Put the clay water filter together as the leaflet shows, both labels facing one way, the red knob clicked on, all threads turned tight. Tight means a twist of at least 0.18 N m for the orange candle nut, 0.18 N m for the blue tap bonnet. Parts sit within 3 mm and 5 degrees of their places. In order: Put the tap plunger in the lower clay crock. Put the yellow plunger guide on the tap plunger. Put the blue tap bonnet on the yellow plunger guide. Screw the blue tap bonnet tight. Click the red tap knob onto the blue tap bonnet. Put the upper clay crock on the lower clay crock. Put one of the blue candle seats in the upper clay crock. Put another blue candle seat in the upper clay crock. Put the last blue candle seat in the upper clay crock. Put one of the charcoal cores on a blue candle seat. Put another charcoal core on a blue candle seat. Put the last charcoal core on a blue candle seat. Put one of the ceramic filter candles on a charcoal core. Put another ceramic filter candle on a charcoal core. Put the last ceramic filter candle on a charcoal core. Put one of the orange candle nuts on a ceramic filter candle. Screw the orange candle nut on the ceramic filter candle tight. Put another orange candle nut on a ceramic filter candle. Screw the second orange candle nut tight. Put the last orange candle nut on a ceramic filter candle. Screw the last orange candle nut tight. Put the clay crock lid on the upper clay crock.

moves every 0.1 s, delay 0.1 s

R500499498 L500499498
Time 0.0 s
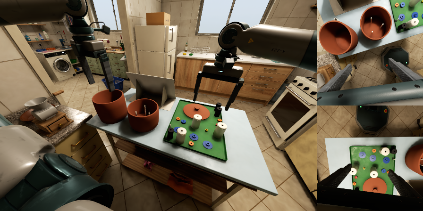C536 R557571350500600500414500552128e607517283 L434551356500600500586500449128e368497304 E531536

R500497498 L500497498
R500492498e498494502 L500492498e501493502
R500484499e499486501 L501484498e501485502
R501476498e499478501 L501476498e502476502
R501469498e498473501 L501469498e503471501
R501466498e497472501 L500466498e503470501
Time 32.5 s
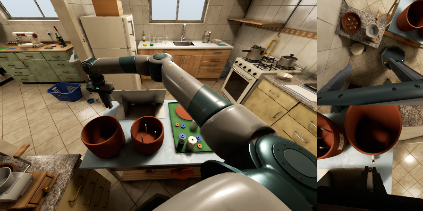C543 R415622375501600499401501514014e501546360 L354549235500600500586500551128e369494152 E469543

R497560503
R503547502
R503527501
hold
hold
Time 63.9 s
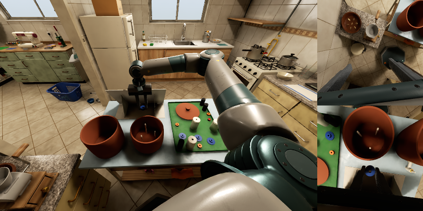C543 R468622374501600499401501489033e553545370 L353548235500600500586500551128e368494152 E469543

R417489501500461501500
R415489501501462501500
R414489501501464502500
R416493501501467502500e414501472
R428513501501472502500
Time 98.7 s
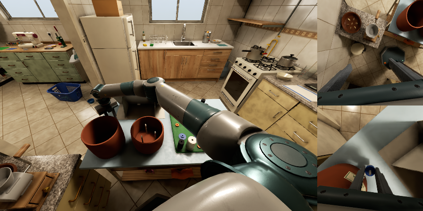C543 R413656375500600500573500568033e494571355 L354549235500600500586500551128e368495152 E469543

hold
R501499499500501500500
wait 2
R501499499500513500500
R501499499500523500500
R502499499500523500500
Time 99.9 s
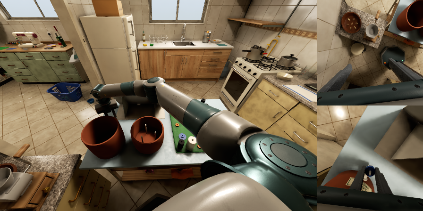C543 R413656375500600500588500547032e495571355 L354549235500600500586500551128e369495151 E469543

hold
hold
hold
R502497500
R502486500
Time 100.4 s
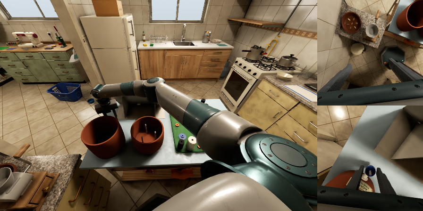C543 R413656375500600500589500546044e494571355 L354549235500600500586500551128e369495152 E469543

R502471500
R502450499
R502434499
R504421499
R509418500499499500500
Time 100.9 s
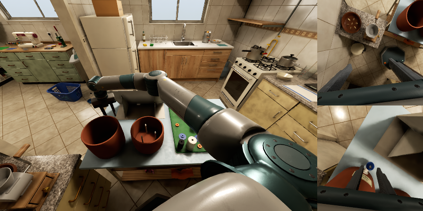C543 R413640375500600501589500546044e496564357 L354549235500600500586500551128e369495152 E469543

R530434501499497500500
R554456503499495500500
R576481505500493500500
R587497506499492500500
R590506506499491500500
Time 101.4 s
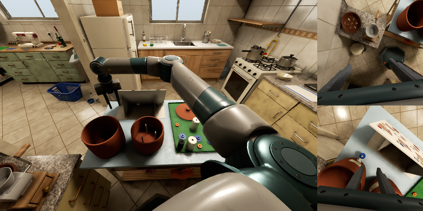C543 R430619376499600501586500551044e512550365 L354549235500600500586500551128e369495152 E469543

R590509505499491499500e583504514
R590510504499490499500e583503508 Le498497502
R590510504499490499500e582503502
R591511504499489499500e584506497
R591511505499489499500e583507492
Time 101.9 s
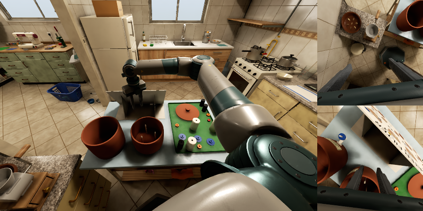C543 R466623379499600501578500562044e548551370 L353550235500600500586500551128e368495151 E469543

R591511505499488499500e582505486
R591511505499488499500
R590510505499488499500
R590510504499488499500
R589510504500488499500
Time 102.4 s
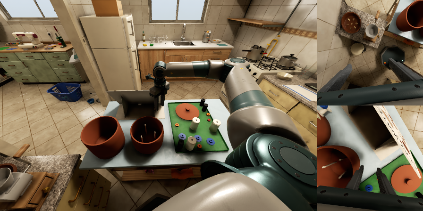C543 R503626381499600500567500575044e583553364 L353549235500600500586500551128e368495152 E469543

R589510504500488500500
R589509505500488500500
R589509505500488500500
R588509505500489499500
R588509505500489499500
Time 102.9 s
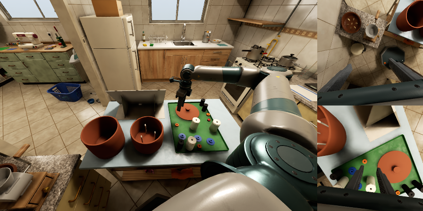C543 R539631383499600500553501585044e613554347 L353549235500600500586500551128e367495152 E469543

R588509504500490499500
R588509504500490499500
R588509504500491499500
R588510505500491499500
R584517505500492500500
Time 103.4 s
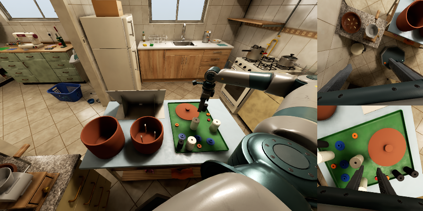C543 R575635385500600500540501592044e632554327 L353549235500600500586500551128e367495152 E469543

R577528504500493500500e518500471 Le500499501
R554545502501495500500
R531557501501497499500
R512555499501498499500
R503544499
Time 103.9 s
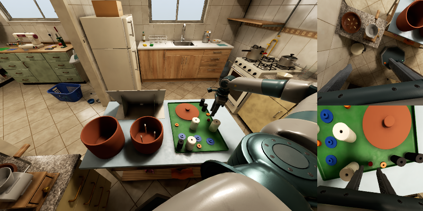C543 R600651387499600499532501595044e639554317 L353549235500600500586500551128e367494153 E469543

R500525499
hold
hold
hold
hold
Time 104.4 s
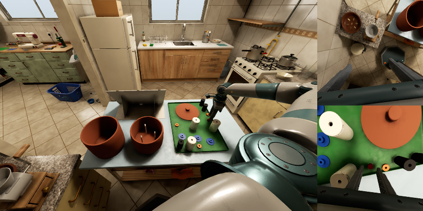C543 R600660387500600500531500595044e637555320 L353549235500600500586500551128e367494152 E469543

hold
hold
hold
R499499499
R498499499
hold
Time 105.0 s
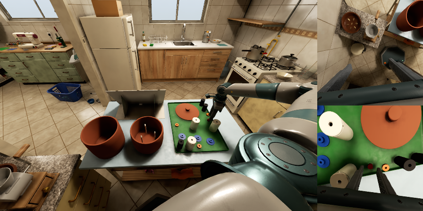C543 R600660387500600500532500595044e637555320 L353549235500600500586500551128e367494152 E469543

R499499499
hold
hold
R501508499500500500490
R501517499
R501522499
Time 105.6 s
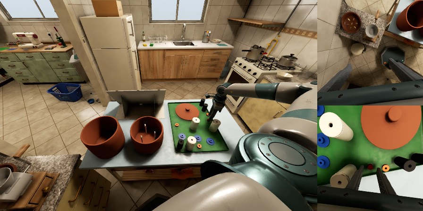C543 R600660387500600500532500595037e637555320 L353549235500600500586500551128e367494152 E469543

R500520499
R500516500
R500512499
R500508499
hold
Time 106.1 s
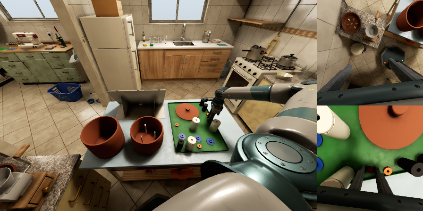C543 R600669387500600500532500595034e635556323 L353549235500600500586500551128e367494152 E469543

R500500499
hold
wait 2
R500499499500500500466
hold
hold
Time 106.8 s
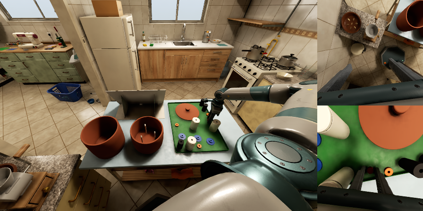C543 R600670387500600500532500595021e634557324 L353549235500600500586500551128e367494152 E469543

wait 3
R500497499
R500490499
R499480499
R493465499500501500500
R485453498
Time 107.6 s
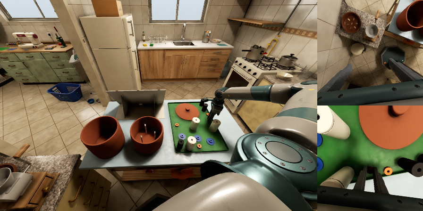C543 R600667387500600500532500595021e635556323 L353549235500600500586500551128e367494152 E469543

R467447497500503500500
R450447496500503500500
R435452495500504500500
R427457494499504500500
R423465493499504500500
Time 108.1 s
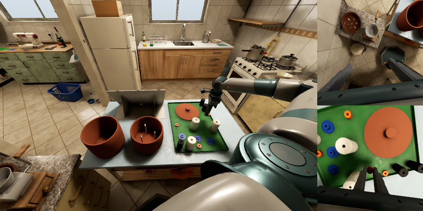C543 R586648387500600501535500594021e635554322 L353549235500600500586500551128e367494153 E469543

R420471493499505500500e469500541
R419477493500505500500e462499545
R417481493500506500500e456497547
R417483493500506500500e450497548
R416484492500506500500
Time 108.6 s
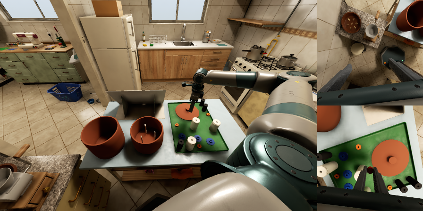C543 R553636384500600500542500591021e623554338 L353549235500600500586500551128e367494152 E469543

R416486492500506500500
R416487492500506501500
R416487493500506501500
R416487493500506501500e428495537
R416487493500506501500e425494533
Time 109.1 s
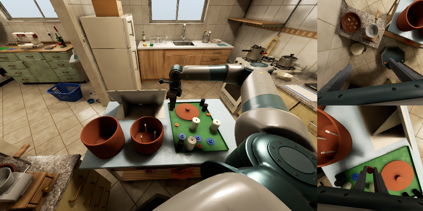C543 R518630382501600500550500587021e598554357 L353549235500600500586500551128e368494152 E469543

R416487493500506501500e422494528
R416488492500506501500e420496523
R416488493501506501500e418494518
R416487493501506501500
R417487493501506501500
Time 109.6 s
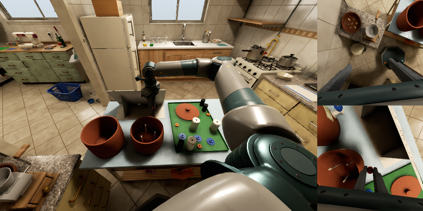C543 R483626379501600499557500582021e567551368 L353549235500600500586500551128e368494152 E469543

R417487493501506501500
R417487493501506500500
R417488493500505500500
R417488493500505501500
R417489493501504501500
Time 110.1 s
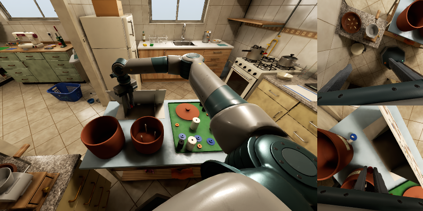C543 R448620377501600499564500577021e532549369 L353549235500600500586500551128e368494152 E469543

R419493494501504501500
R432514495501503501500
R449538496
R472559498501502501500
R488566500
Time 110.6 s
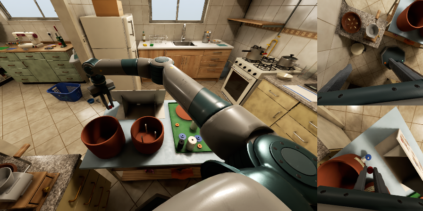C543 R417622375501600498568500573021e500551360 L354549235500600500586500551128e369494152 E469543

R499558501
R503544501501500501500
R503524500
R502511499
hold
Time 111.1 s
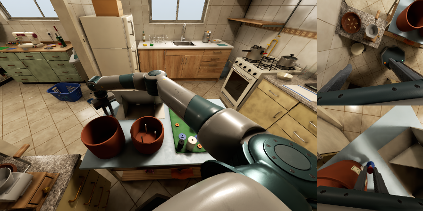C543 R413644374501600499569500573021e496564357 L354549235500600500586500551128e369494151 E469543

hold
R502499500
hold
hold
hold
